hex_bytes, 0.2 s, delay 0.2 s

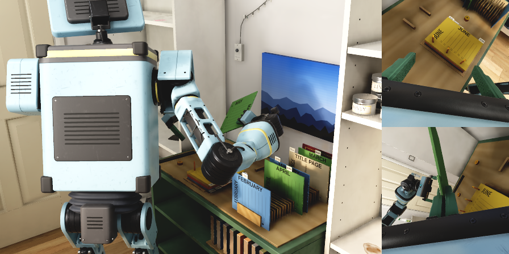R 170 548 1525, -40 23 89, 67 73 11, 3. L -34 640 1678, 63 70 -35, -48 -1 -88, 110. Base. Camera 817, -1 34 94, 100 4 0

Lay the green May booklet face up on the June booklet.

5697B88417E3922A23FF6800800800800800800000800800800
